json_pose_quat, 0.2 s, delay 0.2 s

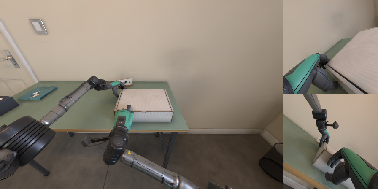R 544 91 50, 61 -2 -79, 79 0 61, 20, tips 13 22 124, 21 57 126, 4 56 125, -12 112 120, -27 69 109. L 779 139 54, 18 -34 -92, -83 45 -33, 55, tips 15 -12 125, 21 -82 125, 4 -81 126, -13 -82 121, -28 -84 109. Base. Head 0 22. Camera 185 0 442, 83 0 -56, 0 -100 0
{"right": {"position": [0.544, 0.091, 0.050], "rotation": [0.234, 0.673, 0.666, 0.219], "gripper": 0.020, "thumb": [0.013, 0.022, 0.124], "index": [0.021, 0.057, 0.126], "middle": [0.004, 0.056, 0.125], "ring": [-0.012, 0.112, 0.120], "little": [-0.027, 0.069, 0.109]}, "left": {"position": [0.779, 0.139, 0.054], "rotation": [0.005, 0.485, -0.852, 0.199], "gripper": 0.055, "thumb": [0.015, -0.012, 0.125], "index": [0.021, -0.082, 0.125], "middle": [0.004, -0.081, 0.126], "ring": [-0.013, -0.082, 0.121], "little": [-0.028, -0.084, 0.109]}, "base": [0.000, 0.000, 0.000], "head": [0.002, 0.382]}

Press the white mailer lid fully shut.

{"right": {"position": [0.545, 0.091, 0.042], "rotation": [0.230, 0.674, 0.668, 0.217], "gripper": 0.021, "middle": [0.004, 0.058, 0.125], "ring": [-0.014, 0.105, 0.123]}, "left": {"position": [0.779, 0.139, 0.053], "gripper": 0.054, "index": [0.021, -0.081, 0.125], "middle": [0.004, -0.081, 0.125], "little": [-0.027, -0.084, 0.109]}, "head": [-0.001, 0.384]}
